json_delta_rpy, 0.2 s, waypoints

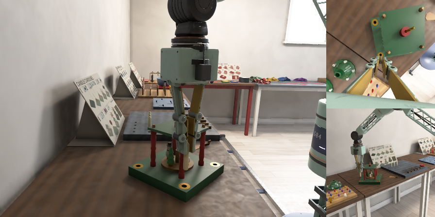R 831 450 153, -1 0 -100, -86 -52 1, 13. Camera 917 1035 381, -4 -97 -22, -100 3 3

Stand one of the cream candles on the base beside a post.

{"arm": {"position": {"x": 0.3, "y": -0.1, "z": -29.0}, "rotation": {"roll": 0.3, "pitch": -0.6, "yaw": 0.1}, "grip": 0.04}}
